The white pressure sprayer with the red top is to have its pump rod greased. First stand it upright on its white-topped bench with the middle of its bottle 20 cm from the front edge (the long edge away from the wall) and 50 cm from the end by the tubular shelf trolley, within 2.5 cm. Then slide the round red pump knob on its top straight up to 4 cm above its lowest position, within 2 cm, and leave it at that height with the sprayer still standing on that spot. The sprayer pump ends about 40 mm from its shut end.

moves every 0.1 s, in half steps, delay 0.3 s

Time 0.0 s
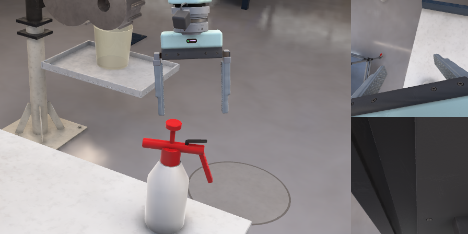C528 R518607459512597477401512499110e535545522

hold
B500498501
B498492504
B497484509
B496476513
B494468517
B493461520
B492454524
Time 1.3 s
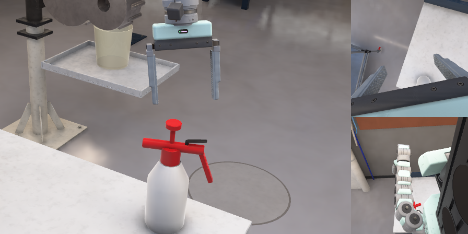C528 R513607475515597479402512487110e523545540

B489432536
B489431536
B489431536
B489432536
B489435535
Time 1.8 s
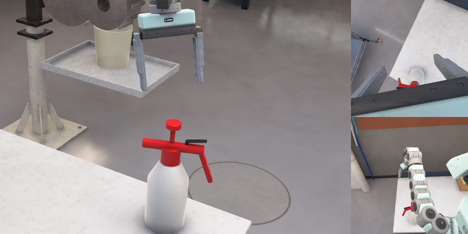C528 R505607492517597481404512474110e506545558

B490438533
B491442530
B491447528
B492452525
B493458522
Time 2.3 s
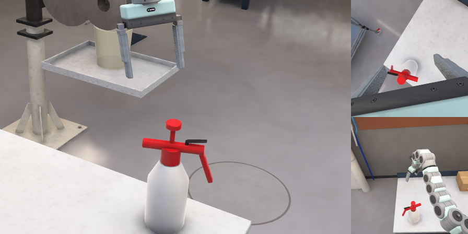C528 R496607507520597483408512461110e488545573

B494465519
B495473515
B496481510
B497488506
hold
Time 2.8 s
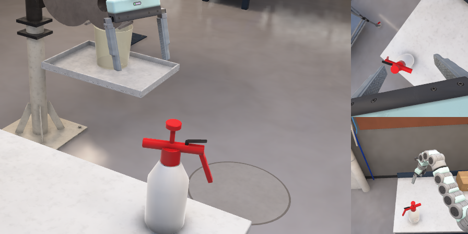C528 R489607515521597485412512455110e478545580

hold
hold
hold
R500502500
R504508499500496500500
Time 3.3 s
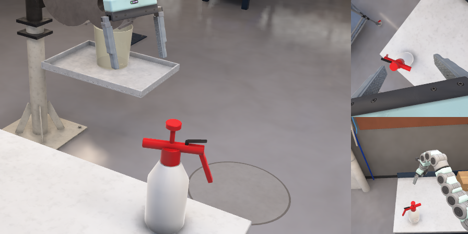C528 R488607517521597485412512453110e474545582

R508516498498490499500
R511532495493482498500
R517544494493476496500
R515544496493478498500
R514538498493482498500
R512534499493482498500
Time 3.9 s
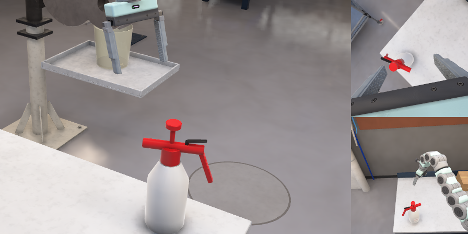C528 R490612516524596484417511445110e474548582

R510534498493482498500
R512540499493478496500
R516552504493474496500e431634483
R517562510491470496500e424628485
R521576519491462496500e423616491
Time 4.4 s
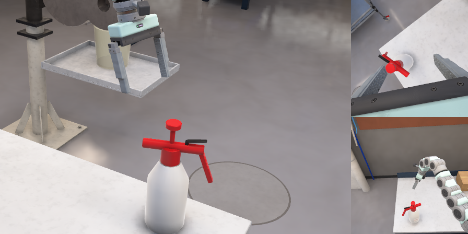C528 R494622515528595485429510430110e471561581

R523586531490460494500e425606497
R517578535492464494500e424592501
R513570542492466494500e416588501
R509572558492466494500e409592507
R502568572494472493500e412584519
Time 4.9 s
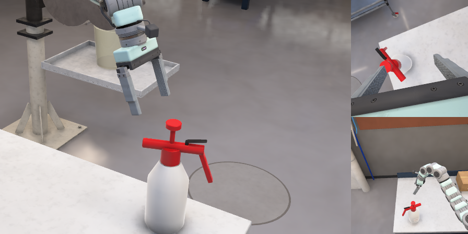C528 R498638519535593485451505413110e454588579

R497554577496480493500e420566527
R492536566499486494500
R494522547
R496508524501496498500
R498502509
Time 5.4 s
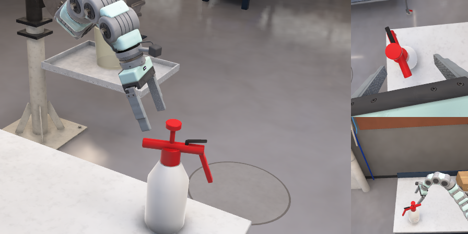C528 R499655536540591489474499403110e434607584

hold
R500500500
hold
R502504500500500500475
R508512498
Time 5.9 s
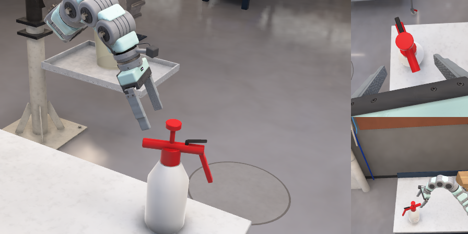C528 R498656540542590490477500403110e431608585

R515526496
R529546493
R541562490
R545568489
R542566487
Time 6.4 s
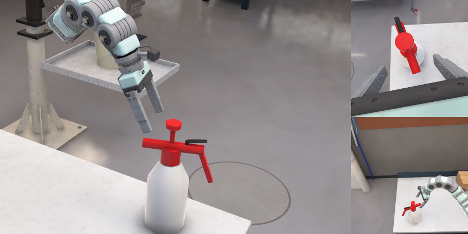C528 R500661540542590491477501403099e435611585

R537554491
R527540491496502499460
R517526494496502499460
R514518497498500500460
R510508498
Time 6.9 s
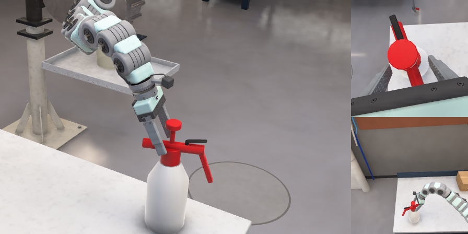C528 R510677537542590491477501403085e446620587

hold
R500500498500502500460
R500500498500502500460
R500500500500500500460
R500500500500500500490
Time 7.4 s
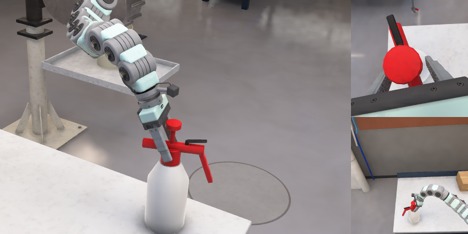C528 R513680537542590490477500403068e448621587

R500500500500500500490
R500500500500500500490
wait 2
R500492500
R500484498
R501470498
R505458495
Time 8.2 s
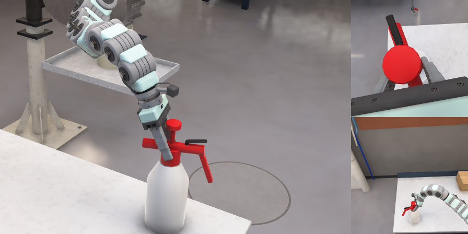C528 R513680537542590490476500403055e448621587

R501458498497500497500
R500470498
R500482498
hold
hold
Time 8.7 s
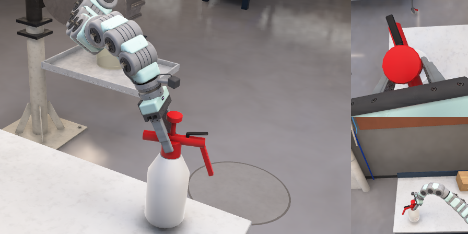C528 R512673537541590490476500403055e448617586

hold
hold
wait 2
R501494498
hold
R501492498
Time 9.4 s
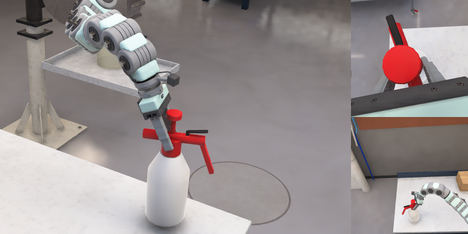C528 R513673537542590490476500403055e448617586

hold
R501494498
hold
R496494501
R488494503
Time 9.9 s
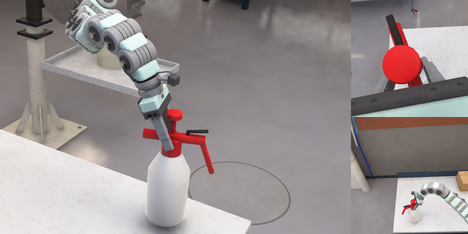C528 R513673537542590490476500403055e448617586

R474494505500502498500
R456494507500504498500
R436494515502506500500
R421494520502506500500
R409496523501508498500
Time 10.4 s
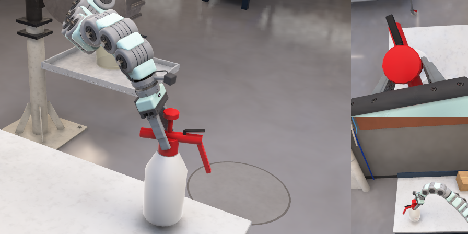C528 R508673538542590488474499403055e442618587

R400498528501508498500
R397496526504508499500
R397494525502508500500
R397494525501510498500
R397494526501510498500
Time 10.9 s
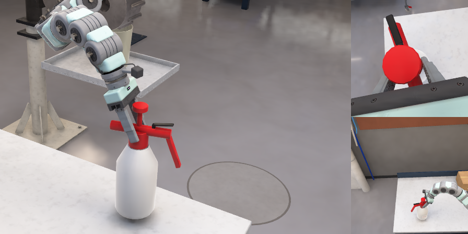C528 R487673544541590485468499405055e423619592

R397498526504508499500e425516544
R399498526504508499500e431518545
R414500518499508496500e436510548
R424512519500506498500e446504545
R450520513502504500500
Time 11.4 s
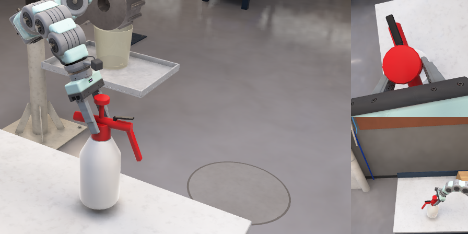C528 R458672552539590483460500408055e396621606

R476524502
R495522497
R500516502502500501500
R500512500502500501517
hold
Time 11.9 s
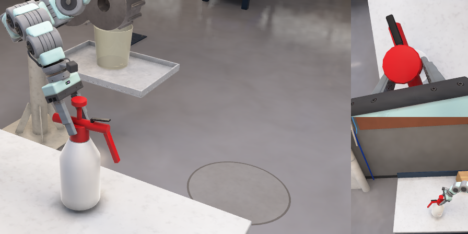C528 R447678554540590480456499410055e389623614

hold
hold
hold
hold
hold
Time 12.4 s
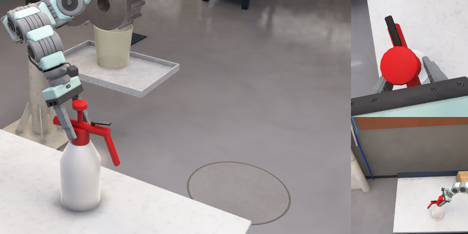C528 R447680554539590482457500410070e390625614

hold
hold
hold
R499502502
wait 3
R500490500
R502478501500500502500
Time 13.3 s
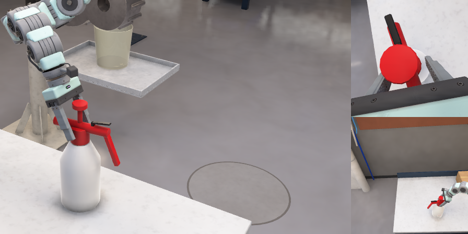C528 R446681555539590481457500410072e389625614

R502458500
R504442499500500502500
R503432497501500504500e497458472
R501434498503500503460e496456470
R502450500502500501460e498464476
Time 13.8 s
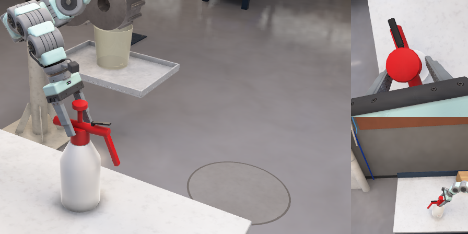C528 R447675555538591481456500410072e389621612

R502468500502498501460e498472484
R502484500e498484492
R502494500500500500460e497492497
R500500502500500500460e498498500
R500500500500500500460e500498500
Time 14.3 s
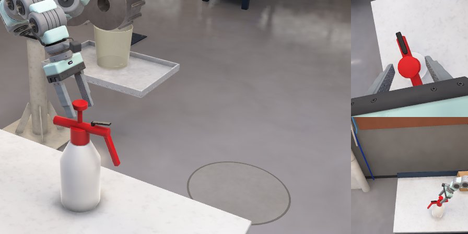C528 R447662554536592482457500410063e388613607

R500500500500500500460
R500500500500500500490
R500500500500500500490
R500500500500500500490
hold
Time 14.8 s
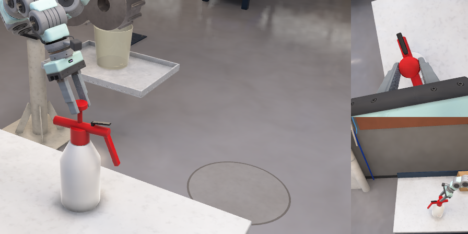C528 R447662555536592482457500410042e388612607

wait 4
R500494500
R500486500
R500476500
R500470500
R501466498
R500464498
R500470498500500498500
R500482500
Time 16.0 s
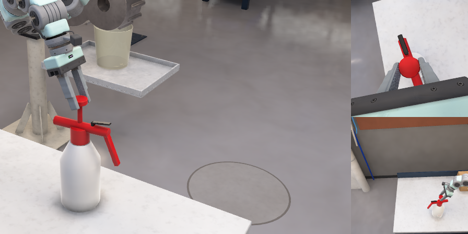C528 R447657555535592483457500410042e388609605

R502492500
Re492486508
hold
hold
hold
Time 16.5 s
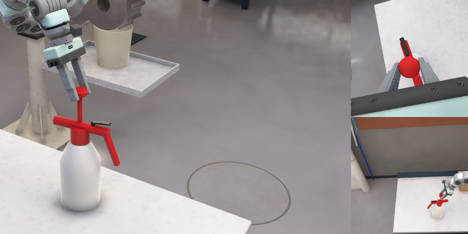C528 R447652555535592483457500410042e387606604

R500500500500500500516
hold
hold
hold
hold
hold
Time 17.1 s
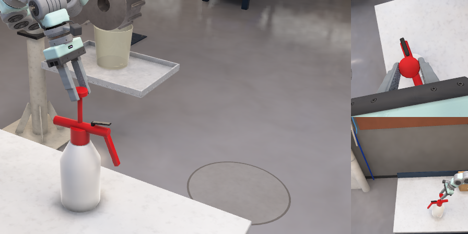C528 R447652555536592483457500410043e387605604

R498496500500500500540
R494486501500500500540
R489470505500500500540
R480450509500500500534
R474434513
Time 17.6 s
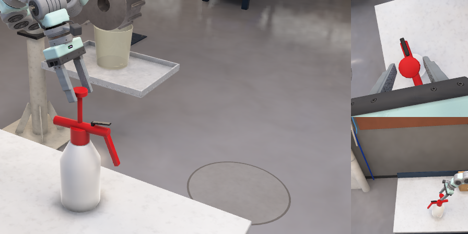C528 R447651555536592483457500410071e386605604

R471424514e470440495
R471424514e467436500
R470428512502500500500e472436503
R476442510e480446503
R483458506
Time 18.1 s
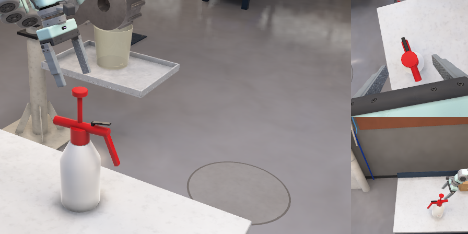C528 R441635558536592482456499410110e379592604

R493478504e495476505
R499492502
hold
hold
hold
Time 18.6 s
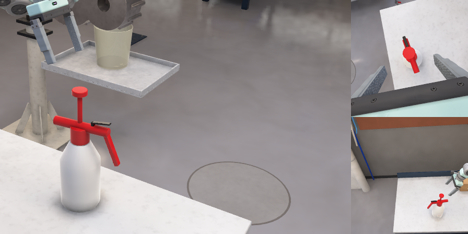C528 R437624560536592482456500410110e376583605

hold
hold
hold
hold
hold
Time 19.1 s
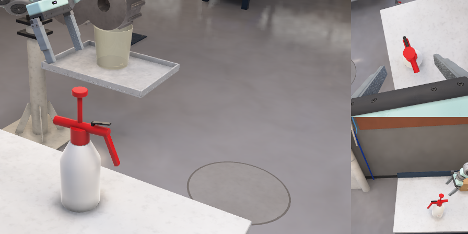C528 R437624560536592483457500410110e376583605

hold
hold
hold
hold
hold
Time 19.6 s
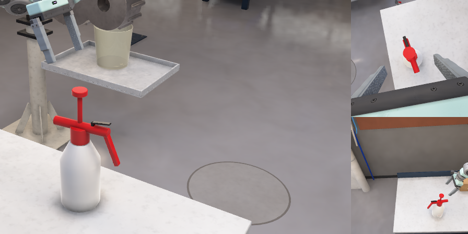C528 R437624560536592483456500410110e376583605

done
